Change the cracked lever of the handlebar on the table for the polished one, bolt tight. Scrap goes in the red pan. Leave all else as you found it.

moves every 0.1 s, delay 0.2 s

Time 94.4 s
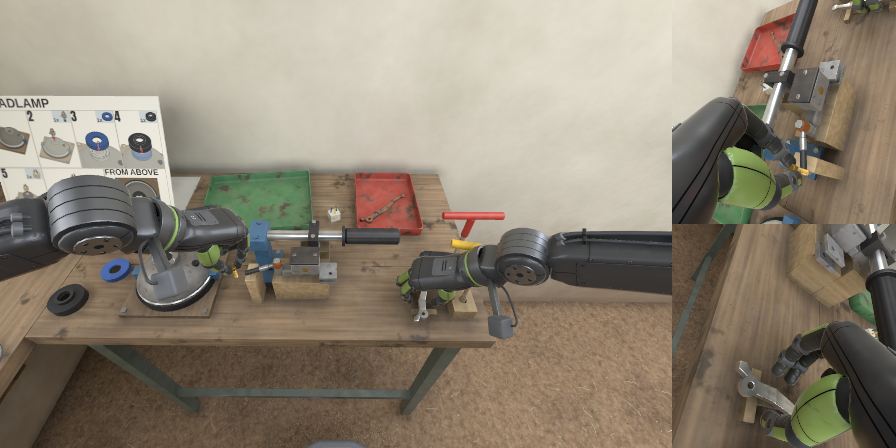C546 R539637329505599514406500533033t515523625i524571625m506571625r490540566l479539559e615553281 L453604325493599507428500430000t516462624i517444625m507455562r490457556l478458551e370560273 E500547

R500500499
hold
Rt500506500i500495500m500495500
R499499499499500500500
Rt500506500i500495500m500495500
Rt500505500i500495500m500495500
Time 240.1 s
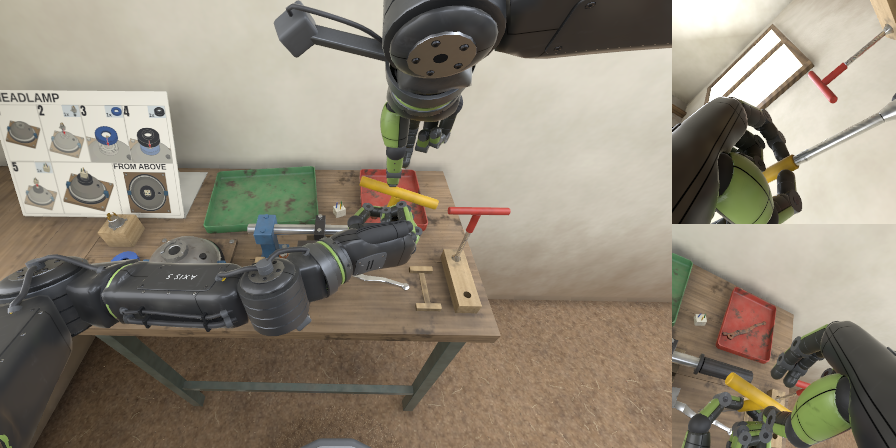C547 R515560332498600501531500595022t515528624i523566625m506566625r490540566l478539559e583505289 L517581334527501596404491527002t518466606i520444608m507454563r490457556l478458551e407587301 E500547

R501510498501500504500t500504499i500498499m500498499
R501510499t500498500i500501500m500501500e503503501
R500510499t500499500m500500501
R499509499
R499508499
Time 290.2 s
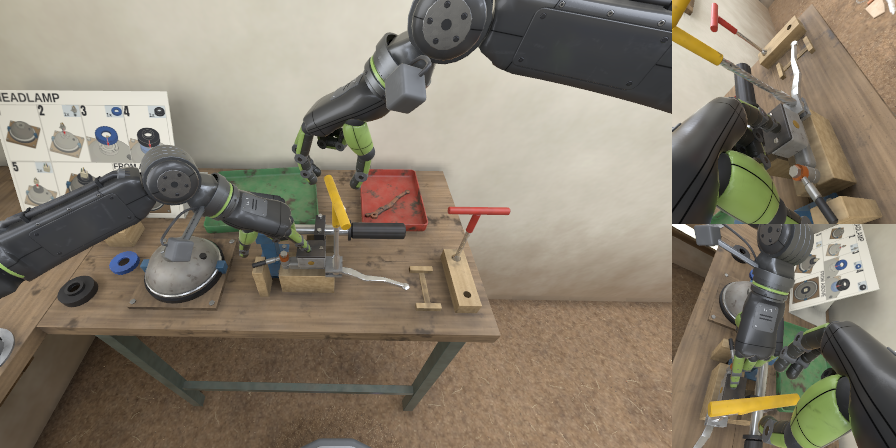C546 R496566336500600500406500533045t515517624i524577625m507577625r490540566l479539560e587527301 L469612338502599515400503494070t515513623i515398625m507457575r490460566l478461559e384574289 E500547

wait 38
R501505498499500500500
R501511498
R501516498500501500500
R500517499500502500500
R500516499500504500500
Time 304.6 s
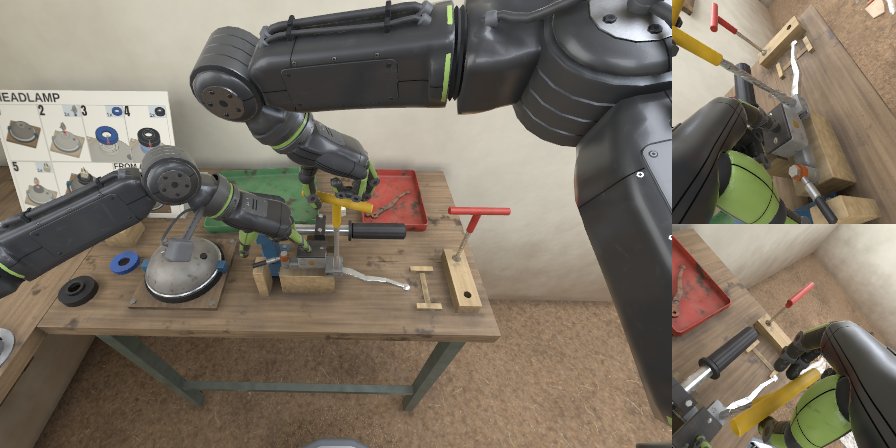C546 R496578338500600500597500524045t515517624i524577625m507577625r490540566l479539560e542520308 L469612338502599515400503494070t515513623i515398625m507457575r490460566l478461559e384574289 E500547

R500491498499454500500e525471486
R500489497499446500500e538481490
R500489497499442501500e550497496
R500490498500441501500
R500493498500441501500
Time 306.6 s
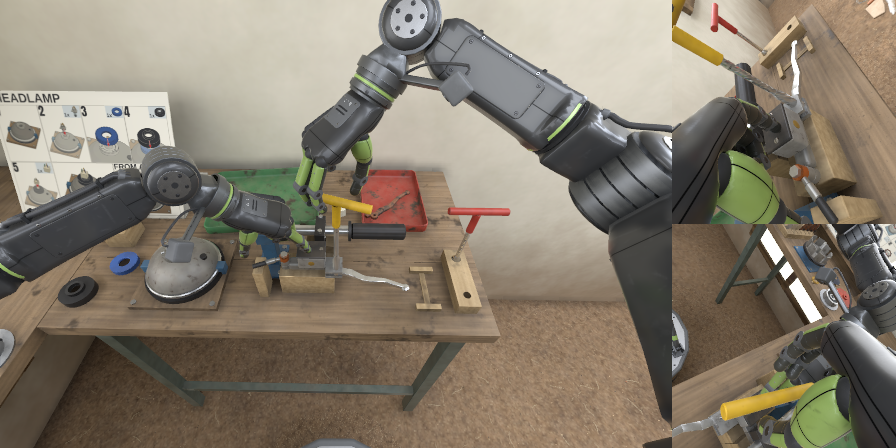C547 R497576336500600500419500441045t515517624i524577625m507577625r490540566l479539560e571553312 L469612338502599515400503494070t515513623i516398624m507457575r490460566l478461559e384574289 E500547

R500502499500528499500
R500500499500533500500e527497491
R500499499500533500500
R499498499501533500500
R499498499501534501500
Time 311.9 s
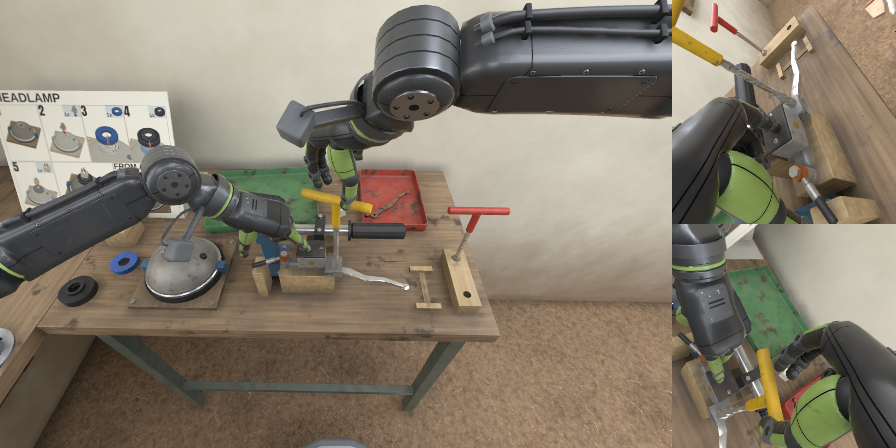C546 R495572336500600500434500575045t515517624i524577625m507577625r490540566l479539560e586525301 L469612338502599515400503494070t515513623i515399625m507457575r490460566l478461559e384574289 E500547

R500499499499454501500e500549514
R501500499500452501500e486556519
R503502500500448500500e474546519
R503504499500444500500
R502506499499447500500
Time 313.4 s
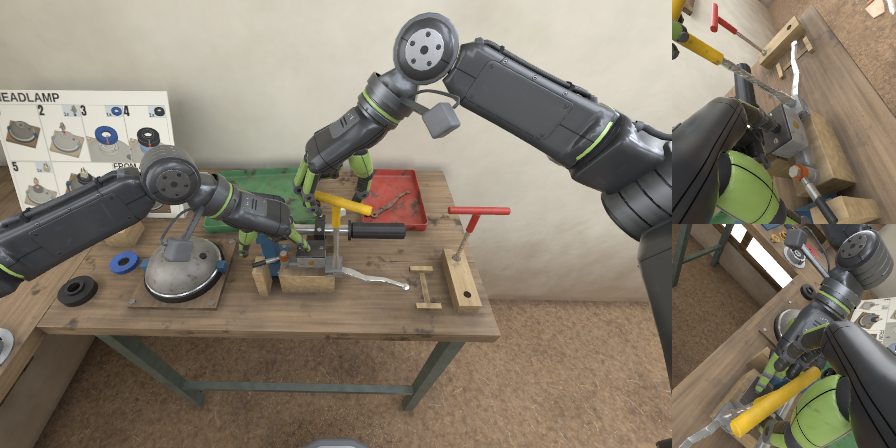C546 R497578336500600500400500496045t515517624i524577625m507577625r490540566l479539560e583552308 L469612338502599515400503494070t515513623i515398625m507457575r490460566l478461559e384574289 E500547

R499498499500534501500
R499498499500534501500
R499499500500534500500
R499499500500534500500 Li503510502
R499499500500534500500
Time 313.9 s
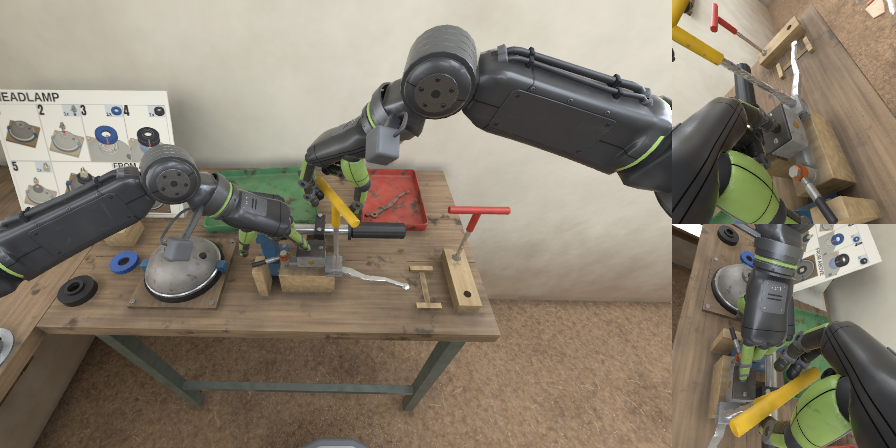C546 R496578336500600500420500561045t515517624i524577625m507577625r490540566l479539560e588544305 L469612338502599515400503494070t515513623i515398625m507457575r490460566l478461559e384574289 E500547

R499499501500534500500
R499499501500534500500
R500499500500534500500
R500499500500534499500e475484507
R500499501500534499500e471480506
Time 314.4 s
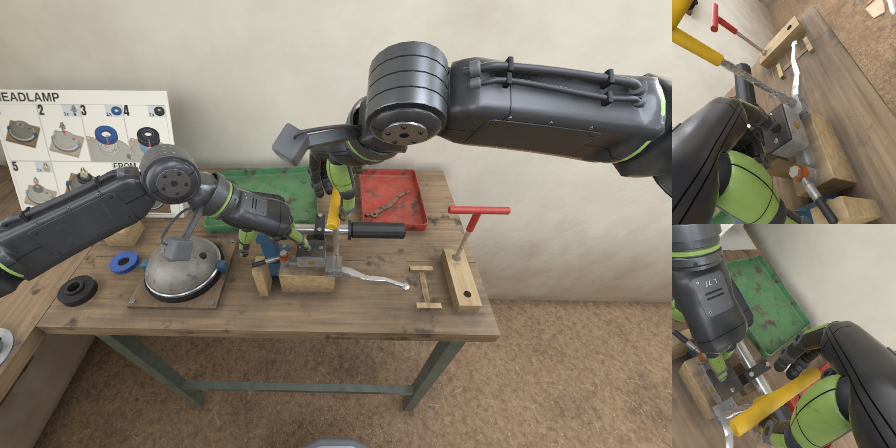C546 R496578337499600500465500594045t515517624i524577625m507577625r490540566l479539560e581537307 L469612338502599515400503494070t515513623i516398625m507457575r490460566l478461559e384574289 E500547

R500499501501534500500
R500499500501534500500e469487505
R500500500500533500500e468481501
R501500500500533500500e468477498
R502499500500534499500e468474495
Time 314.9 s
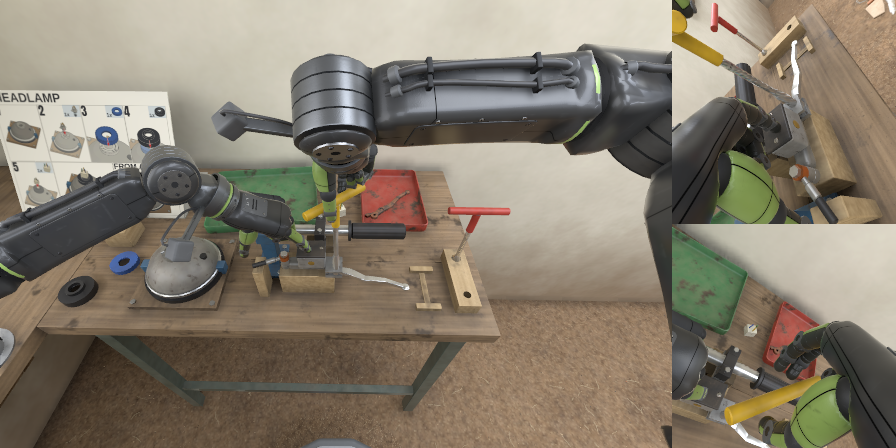C546 R495578337499600500527500596045t515517624i524577625m507577625r490540566l479539560e565528310 L469612338502599515400503494070t515513623i516398625m507457575r490460566l478461559e384574289 E500547

R502498501500534499500e467471491 Li502511503
R502499501500534500500e467475490
R501499500500534500500e469482491
R502499500500533500500e472491494
R502499500501531500500e480507502
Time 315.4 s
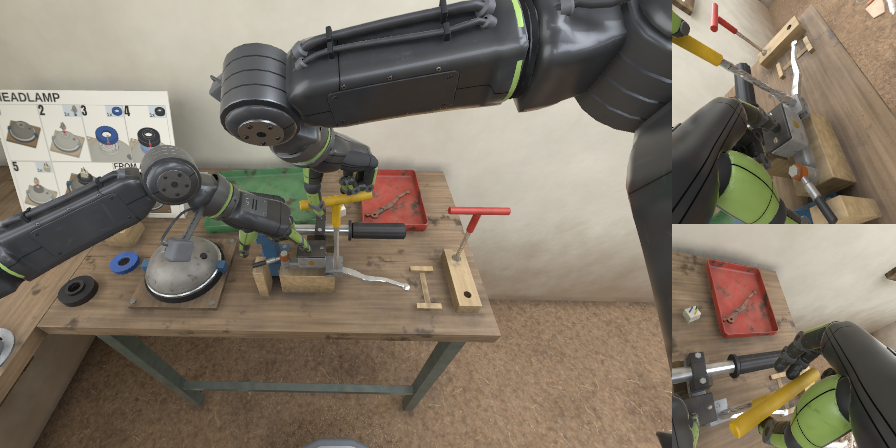C546 R496578338500600500579500561045t515517624i524577625m507577625r490540566l479539560e548515306 L469612338502599515400503494070t515513623i515398625m507457575r490460566l478461559e384574289 E500547

R502499500500529500500e487521509
R502499500500520500500e492520509
R501500499500509500500
hold
R501499499
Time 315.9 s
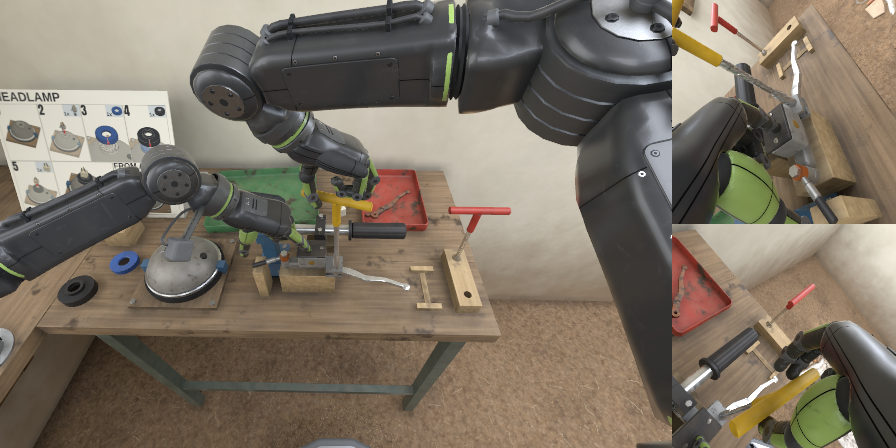C547 R497578338500600500597500523045t515517624i524577625m507577625r490540566l479539560e542521308 L469612338502599515400503494070t515513623i515398625m507457575r490460566l478461559e384574289 E500547

hold
hold
hold
R502499500
hold
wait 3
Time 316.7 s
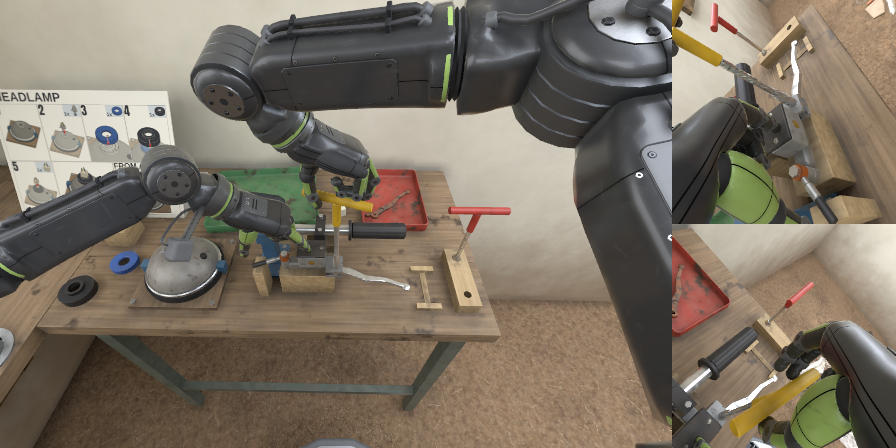C546 R497578338500600500597500524045t515517624i524577625m507577625r490540566l479539560e542521308 L469612338502599515400503494070t515513623i515398625m507457575r490460566l478461559e384574289 E500547

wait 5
R500496499500484500500e507489496
R500494499500468500500e514473488
R500491498500455500500e525469485
R500490498499446500500e538480489
R500489498499442500500e550498496
R500490497499442501500e555509498
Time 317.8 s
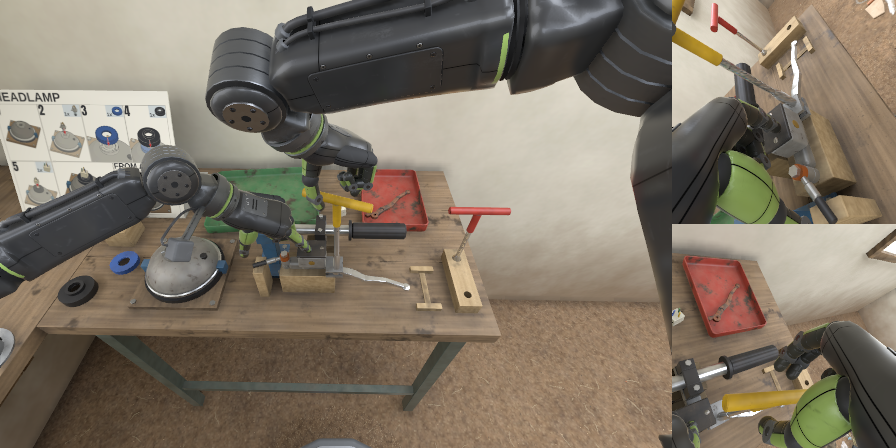C546 R496575338500600500565500576045t515517624i524577625m507577625r490540566l479539560e553511303 L469612338502599515400503494070t515513623i515398625m507457575r490460566l478461559e384574289 E500547

R500493497499442501500e556515497
R500496497500442501500e554520496
R501498497500446501500e547525496
R501499498500449501500
R501500498500452501500
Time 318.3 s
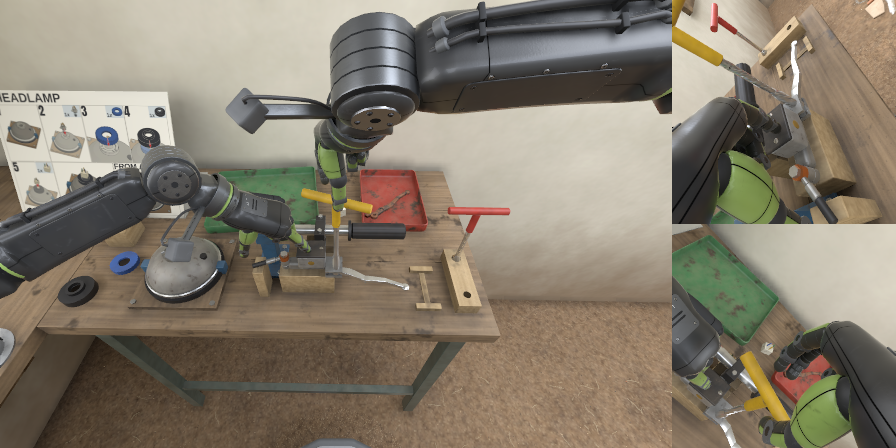C546 R496572337500600500465500594045t515517624i524577625m507577625r490540566l479539560e580519301 L469612338502599515400503494070t515513623i515399625m507457575r490460566l478461559e384574289 E500547

R501500499499454501500
R501499499499455500500e509535507
R501499499500453500500e498548514
R502500499500451501500e486555518
R503502499499448500500e474544518
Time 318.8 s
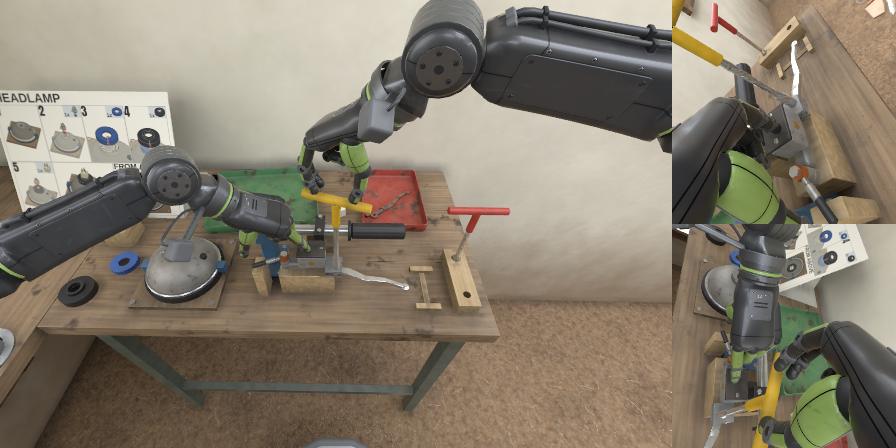C546 R496572336501600500406501533045t515517624i524577625m507577625r490540566l479539560e588538304 L469612338502599515400503494070t515513623i515399625m507457575r490460566l478461559e384574289 E500547

R502503499499445500500 Le501497502
R501506499500448500500
R501511500500457500500
R501513499500476500500
R500509499500499500500
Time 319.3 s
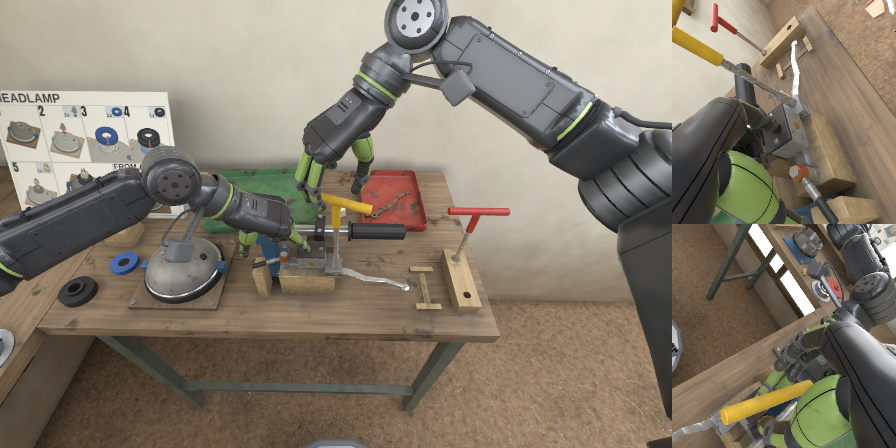C546 R497575336500600500416500445045t515517624i524577625m507577625r490540566l479539560e572552312 L469612338502599515400503494070t515513623i515399625m507457575r490460566l478461559e384573289 E500547

R501505499500517499500
R501502499501528499500
R500500499501532500500
R499499499500534500500e526495490
R499499499500534500500
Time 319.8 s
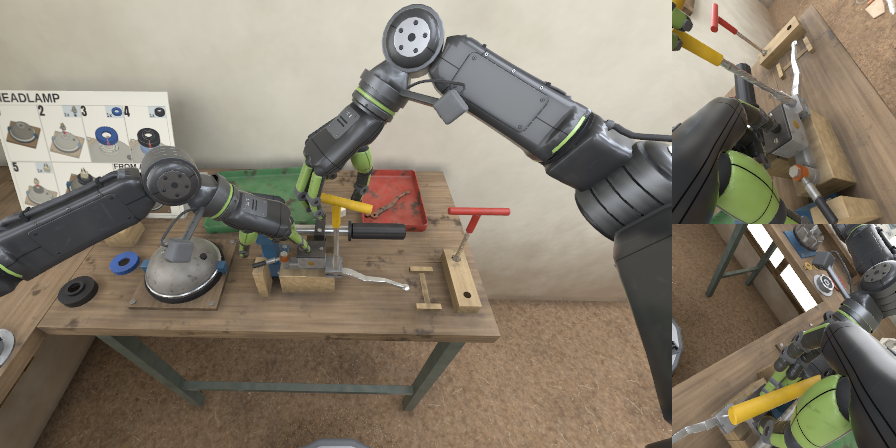C546 R497578336501600500404501471045t515517624i524577625m507577625r490540566l479539560e579554310 L469612338502599515400503494070t515513623i515399625m507457575r490460566l478461559e383573289 E500547

R499499499500533501500
R499499499500533501500
R499499500500534500500
R499499500500534500500e507482495
R499498500500534500500
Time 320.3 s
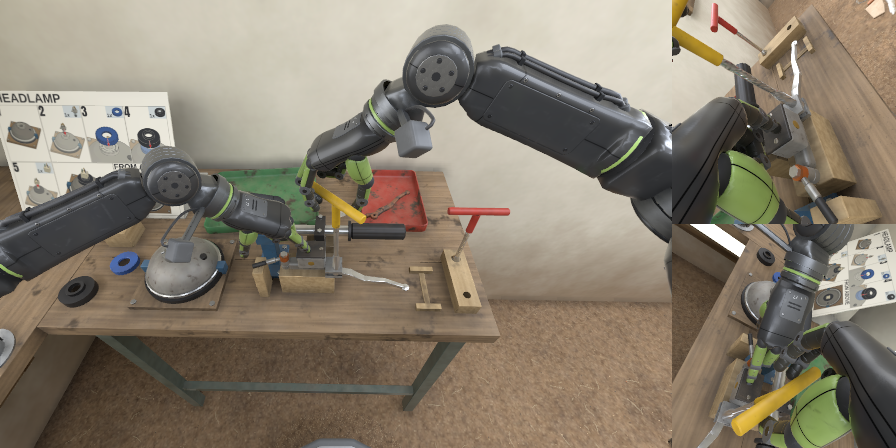C546 R496578336500600500406500533045t515517624i524577625m507577625r490540566l479539560e588549306 L469612338502599515400503494070t515513623i515399625m507457575r490460566l478461559e383573289 E500547

R499498500500534500500
R499499500500534500500
R499499500501534500500
R499499500501534500500
R500499501500534500500
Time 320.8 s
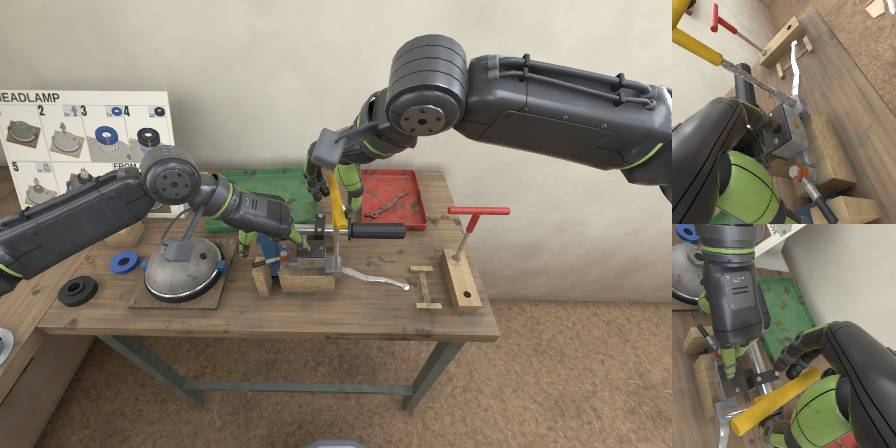C546 R496578337500600500443500582045t515517624i524577625m507577625r490540566l479539560e585540306 L469612338502599515400503494070t515513623i515399625m507457575r490460566l478461559e383573289 E500547

R500499501500534500500
R500499501500534500500e472482506
R500500501500534500500e471479504
R500499500500534500500
R500499500500533499500e468483502
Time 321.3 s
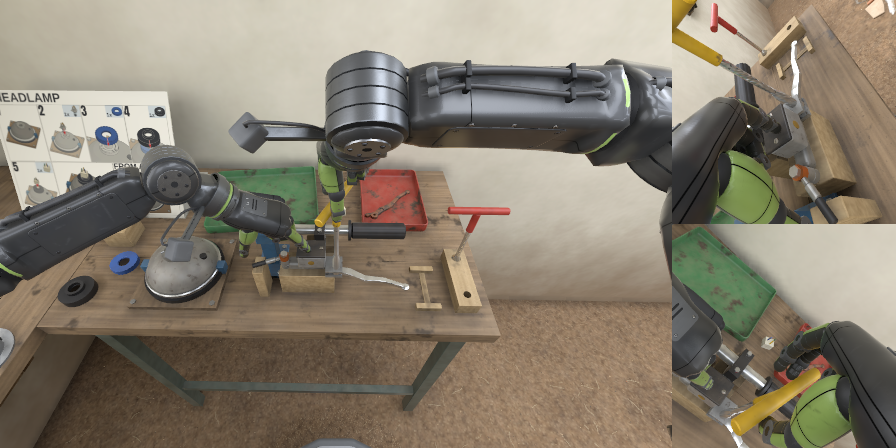C546 R496578337499600500503500600045t515517624i524577625m507577625r490540566l479539560e572532309 L469612338502599515400503494070t515513623i515399625m507457575r490460566l478461559e384573289 E500547

R501499500500533499500e468473497
R502499501500534500500e468471494
R502499501500534500500e468473492
R502499500500534500500e467474490
R502499500500534500500e468480490
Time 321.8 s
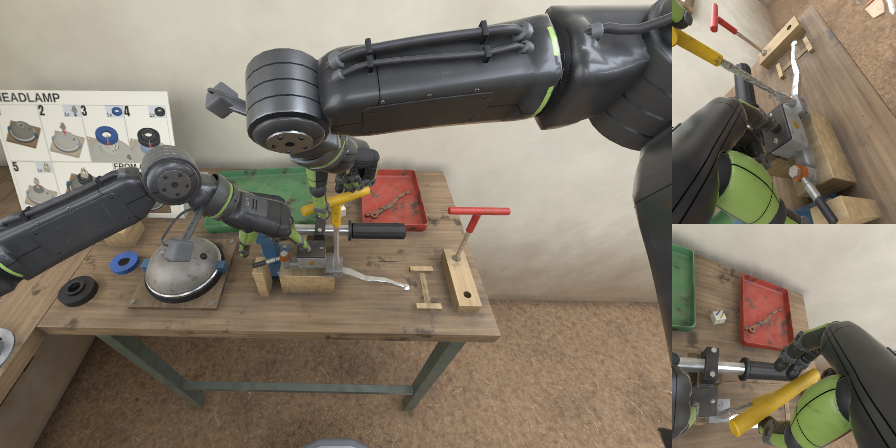C546 R496578338500600500561500579045t515517624i524577625m507577625r490540566l479539560e555520308 L469612338502599515400503494070t515513623i515399625m507457575r490460566l478461559e384573289 E500547

R502499500500534500500e471490494
R502499500500531500500e478506502
R502499500501528500500e486518508
R502500500500520500500e492519508
R501499499500509500500
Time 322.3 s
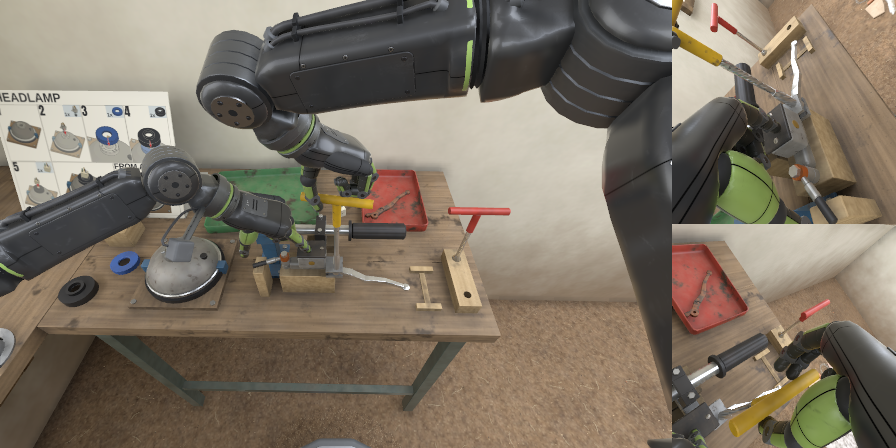C546 R497578338500600500595500531045t515517624i524577625m507577625r490540566l479539560e543518307 L469612338502599515400503494070t515513623i515398625m507457575r490460566l478461559e384573289 E500547

R501499499
hold
hold
hold
hold
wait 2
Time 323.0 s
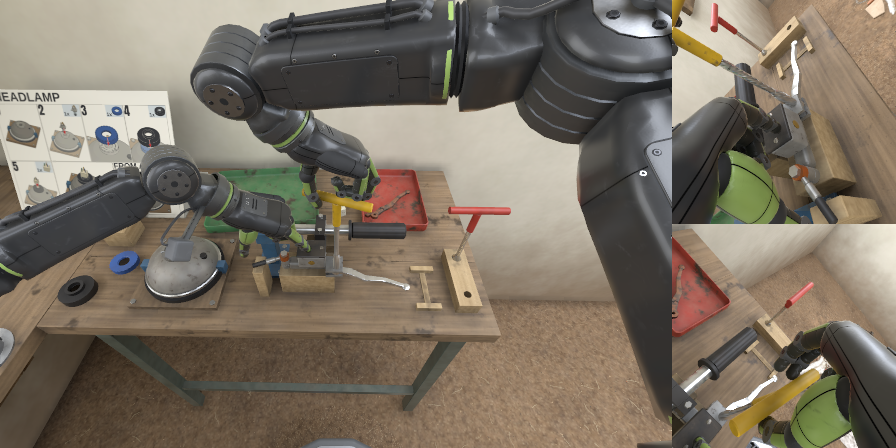C546 R497578338500600500597500524045t515517624i524577625m507577625r490540566l479539560e542520308 L469612338502599515400503494070t515513623i515398625m507457575r490460566l478461559e384573289 E500547

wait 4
R500497499500485500500e506490496
R500494499500468500500e513474488
R500491499500454500500e524470485
R500490498499446500500e538483491
R500489498499442500500e550498497
R500490498500442500500e554507498
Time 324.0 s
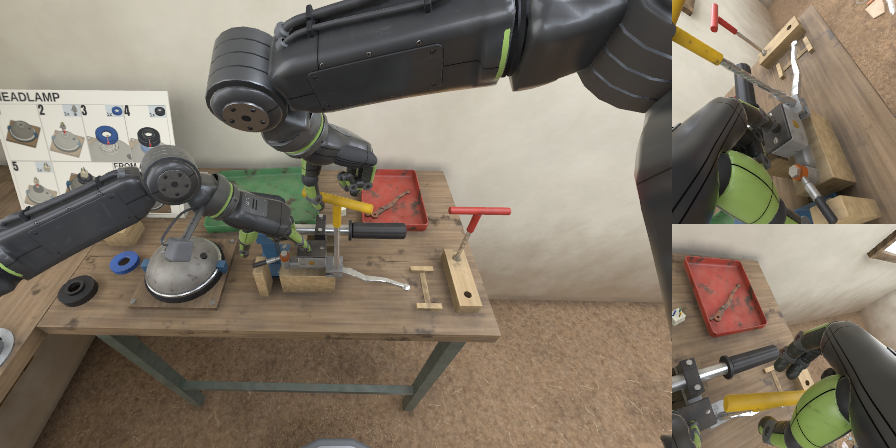C546 R496575338500600500565500576045t515517624i524577625m507577625r490540566l479539560e553510303 L469612338502599515400503494070t515513623i515398625m507457575r490460566l478461559e384573289 E500547

R500493497500442501500e556513496
R500496496499442501500e554520495
R501498497499445500500e547525496
R502499498500449501500
R502499498500452501500
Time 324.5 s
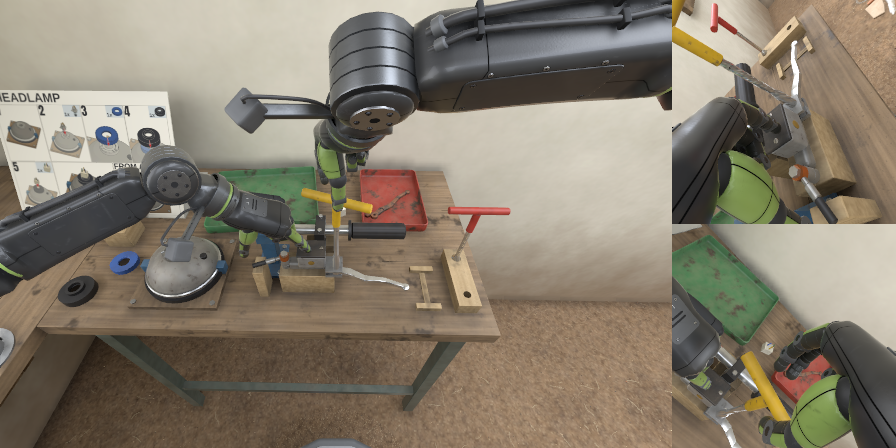C546 R495572337501600500465501593045t515517624i524577625m507577625r490540566l479539560e579518301 L469612338502599515400503494070t515513623i515398625m507457575r490460566l478461559e383573289 E500547

R502500499499454501500
R501500499499455501500e510535507
R500499499499454501500e498549515 Li503510502
R501499499500451500500e485557520
R503502500500448500500
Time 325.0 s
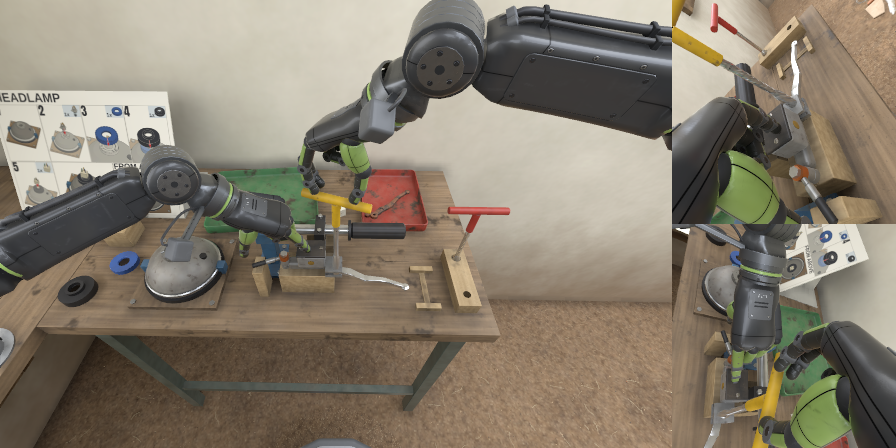C546 R496572336500600500406500534045t515517624i524577625m507577625r490540566l479539560e588537304 L469612338502599515400503494070t515513623i515399625m507457575r490460566l478461559e383573289 E500547

R503504499500445500500
R501506499500448500500
R500511499499457500500
R501510499500475500500 L497510498
R501506499500495500500 L497514498
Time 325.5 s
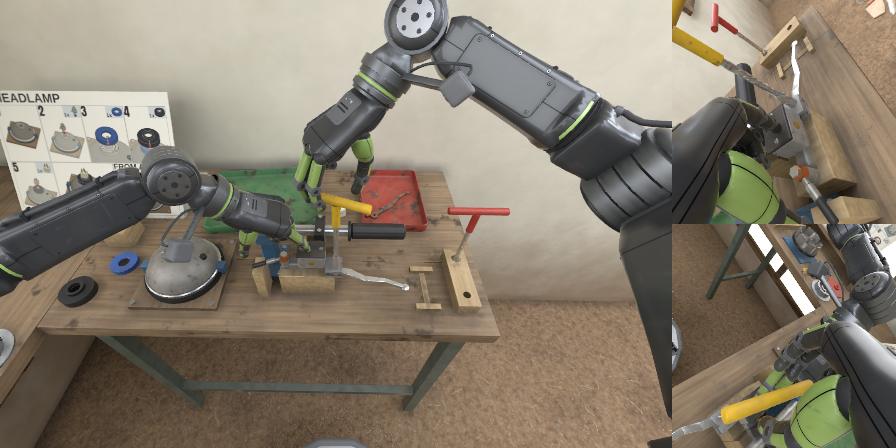C547 R497575336500600500416500445045t515517624i524577625m507577625r490540566l479539560e572551312 L469612338502599515400503494070t515513623i516398625m507457575r490460566l478461559e384573289 E500547

R501501499500517499500 L497516497i502511503
R500500499500535499500 L497516498
R500500500501544500500e534496488 L499516498
R500500501501547500500
R500499501500541501500
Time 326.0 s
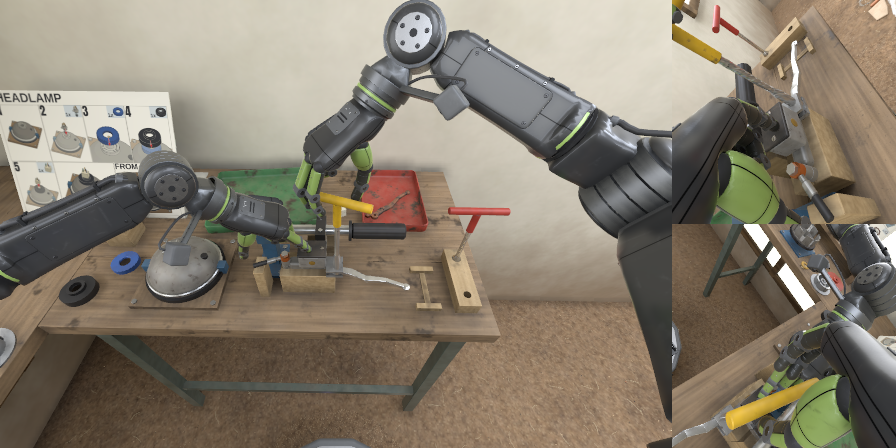C546 R497577336501600500403501478045t515517624i524577625m507577625r490540566l479539560e580552310 L469613338505599516400506494071t515513623i515396624m507457575r490460566l478461559e383574288 E500547

R500499500500531501500 L500516499
R500499500500519501500e509491495
Rt502500501 Li504512503
R501500502500502500500m499499500
R502500501500501500500t504501501
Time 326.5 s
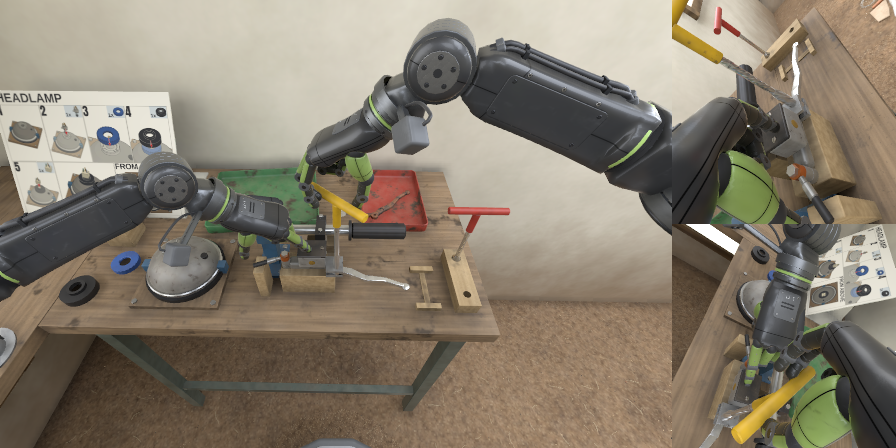C546 R496577336500600500403500526047t512516624i524577625m507578625r490540566l479539560e588548306 L469613338506599516400507494071t515513623i514397624m507457575r490460566l478461559e383574288 E500547

R501500501t504502500m499499500
Rt505503500
R501500501500503500500m499498500 Li505512503
R502500501500507500500 L500516499
R502500501500511500500 L501516499
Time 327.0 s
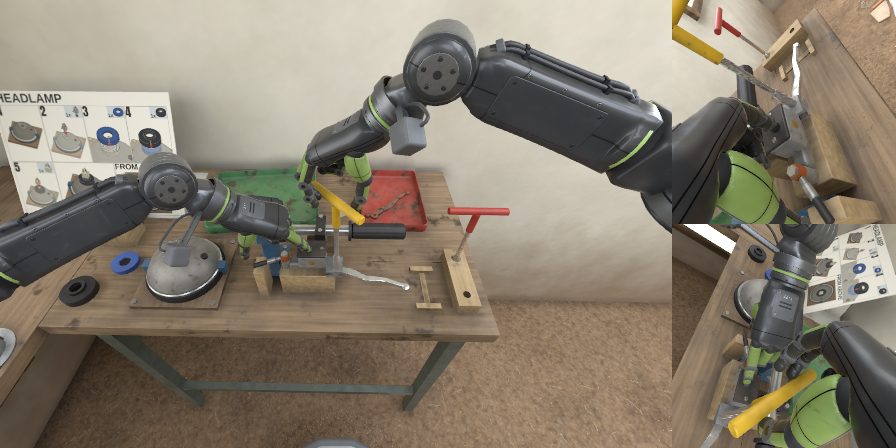C546 R496577336500600500404500528046t516516625i524577625m506578625r490540566l479539560e588548306 L469613338506599516400507494071t515513623i515397624m507457575r490460566l478461559e383574288 E500547

R501500501500512500500
R501500501500512500500t503502500 L502516498
R501500501500512500500
R501500501500513500500t507503500m498497499 L502516498
R501500501500513500500t509504500 L502517498
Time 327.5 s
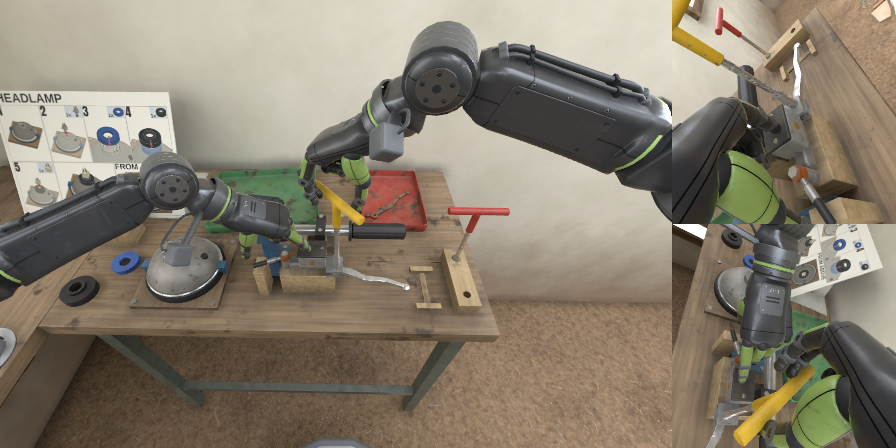C546 R496577336500600500411500546047t510515624i524577625m507578626r490540566l479539560e589545306 L470613339506599516400507494070t515513623i515399625m507457575r490460566l478461559e383574288 E500547

R501500502500513500500t511504500m497496499 L502517498
R501500502500513500500t510505500e500491499 L502517498
R502500502500513500500t512505500m498495499 L503517498
R502500501500513500500m499496499
R501501501500513500500t511505499 L502518498
